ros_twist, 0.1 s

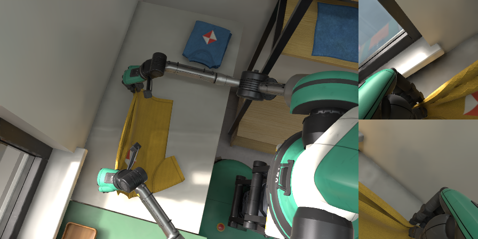R 606 -273 141, 0 1 -100, 100 8 0, 0, tips 16 37 125, 22 51 126, 2 48 124, -12 47 122, -28 49 109. L 578 80 141, -1 0 -100, -100 -9 1, 0, tips 15 -37 124, 21 -52 126, 3 -51 125, -12 -47 122, -27 -49 109. Base. Camera 319 168 1199, 8 -32 -94, -97 -24 0

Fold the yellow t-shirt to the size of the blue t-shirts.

right_twist: {linear: {x: 0.000, y: -0.001, z: 0.006}, angular: {x: 0.00, y: 0.00, z: 0.00}}
right_gripper: {position: 0.001}
right_thumb: {thumb_x: 0.000, thumb_y: 0.000, thumb_z: 0.000}
right_index: {index_x: 0.000, index_y: 0.000, index_z: 0.000}
right_middle: {middle_x: 0.000, middle_y: 0.000, middle_z: 0.000}
right_ring: {ring_x: 0.000, ring_y: 0.000, ring_z: 0.000}
right_little: {little_x: 0.000, little_y: 0.000, little_z: 0.000}
left_twist: {linear: {x: 0.001, y: 0.000, z: 0.008}, angular: {x: 0.00, y: 0.00, z: 0.00}}
left_gripper: {position: 0.000}
left_thumb: {thumb_x: 0.000, thumb_y: 0.000, thumb_z: 0.000}
left_index: {index_x: 0.000, index_y: 0.000, index_z: 0.000}
left_middle: {middle_x: 0.000, middle_y: 0.000, middle_z: 0.000}
left_ring: {ring_x: 0.000, ring_y: 0.000, ring_z: 0.000}
left_little: {little_x: 0.000, little_y: 0.000, little_z: 0.000}
cmd_vel: {linear: {x: 0.000, y: 0.000}, angular: {z: 0.00}}
